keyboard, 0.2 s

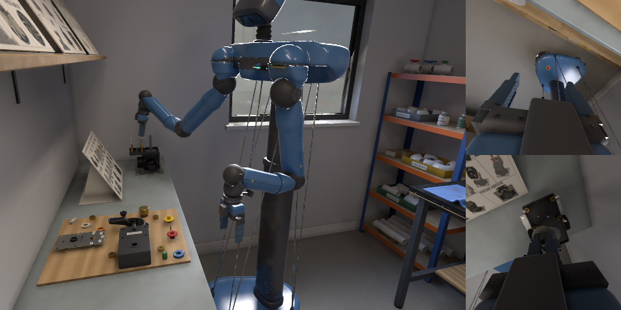R -531 437 1781, -17 98 10, -11 -12 99, 12. L 17 601 977, 0 100 0, -53 0 85, 94. Base. Camera 1541, 1 30 95, 100 -4 0

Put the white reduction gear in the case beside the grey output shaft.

R> f21 w20 k2 q1 l4 x12
